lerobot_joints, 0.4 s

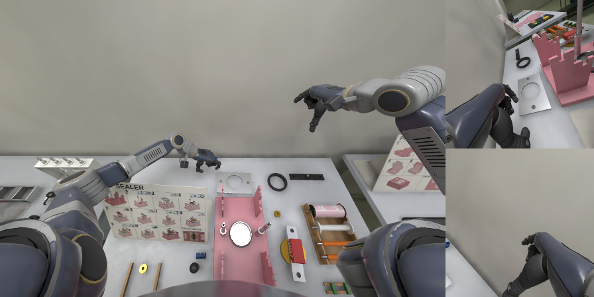R joints 74 81 -63 112 74 -69 20, 502 -271 1195, 24 7 -97, 93 25 25, 72, tips 15 -12 123, 15 106 123, 6 44 74, -10 40 66, -21 39 60. L joints 38 58 -93 71 97 -57 -53, 475 67 864, -15 -6 -99, -22 98 -2, 38, tips 15 -11 114, 15 -83 115, 6 -44 74, -10 -40 66, -21 -39 60. Torso joints 659. Base. Head 0 52. Camera 109 -1 1513, 61 0 -79, 0 -100 0
{"right_j1.pos": 74.0, "right_j2.pos": 81.4, "right_j3.pos": -62.9, "right_j4.pos": 111.7, "right_j5.pos": 74.2, "right_j6.pos": -69.4, "right_j7.pos": 19.7, "right_grip.pos": 75, "right_thumb_x.pos": 15.2, "right_thumb_y.pos": -12.1, "right_thumb_z.pos": 122.8, "right_index_x.pos": 15.2, "right_index_y.pos": 106.1, "right_index_z.pos": 123.4, "right_middle_x.pos": 6.0, "right_middle_y.pos": 44.0, "right_middle_z.pos": 74.0, "right_ring_x.pos": -10.1, "right_ring_y.pos": 40.3, "right_ring_z.pos": 66.1, "right_little_x.pos": -21.3, "right_little_y.pos": 39.1, "right_little_z.pos": 59.9, "left_j1.pos": 38.3, "left_j2.pos": 58.0, "left_j3.pos": -93.3, "left_j4.pos": 70.8, "left_j5.pos": 96.8, "left_j6.pos": -56.5, "left_j7.pos": -52.7, "left_grip.pos": 39, "left_thumb_x.pos": 15.1, "left_thumb_y.pos": -10.8, "left_thumb_z.pos": 113.6, "left_index_x.pos": 14.9, "left_index_y.pos": -83.2, "left_index_z.pos": 115.0, "left_middle_x.pos": 6.2, "left_middle_y.pos": -43.5, "left_middle_z.pos": 74.4, "left_ring_x.pos": -10.0, "left_ring_y.pos": -40.3, "left_ring_z.pos": 66.3, "left_little_x.pos": -20.8, "left_little_y.pos": -39.3, "left_little_z.pos": 59.8, "t1.pos": 659.3, "forward.pos": 0.0, "left.pos": 0.0, "turn_left.pos": 0.0, "pan.pos": 0.0, "tilt.pos": 52.0}

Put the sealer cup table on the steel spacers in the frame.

{"right_j1.pos": 74.0, "right_j2.pos": 81.4, "right_j3.pos": -62.8, "right_j4.pos": 111.8, "right_j5.pos": 74.3, "right_j6.pos": -69.5, "right_j7.pos": 19.7, "right_grip.pos": 75, "right_thumb_x.pos": 15.4, "right_thumb_y.pos": -11.8, "right_thumb_z.pos": 122.4, "right_index_x.pos": 15.1, "right_index_y.pos": 106.0, "right_index_z.pos": 123.5, "right_middle_x.pos": 6.0, "right_middle_y.pos": 44.0, "right_middle_z.pos": 74.0, "right_ring_x.pos": -10.3, "right_ring_y.pos": 40.3, "right_ring_z.pos": 66.5, "right_little_x.pos": -21.0, "right_little_y.pos": 39.2, "right_little_z.pos": 59.8, "left_j1.pos": 17.7, "left_j2.pos": 53.7, "left_j3.pos": -87.9, "left_j4.pos": 45.3, "left_j5.pos": 104.2, "left_j6.pos": -62.3, "left_j7.pos": -73.2, "left_grip.pos": 40, "left_thumb_x.pos": 15.1, "left_thumb_y.pos": -10.6, "left_thumb_z.pos": 113.6, "left_index_x.pos": 14.8, "left_index_y.pos": -83.3, "left_index_z.pos": 115.0, "left_middle_x.pos": 6.2, "left_middle_y.pos": -44.2, "left_middle_z.pos": 74.5, "left_ring_x.pos": -10.1, "left_ring_y.pos": -41.0, "left_ring_z.pos": 66.3, "left_little_x.pos": -21.0, "left_little_y.pos": -39.0, "left_little_z.pos": 59.7, "t1.pos": 659.4, "forward.pos": -0.1, "left.pos": 0.0, "turn_left.pos": 0.0, "pan.pos": -0.2, "tilt.pos": 51.9}
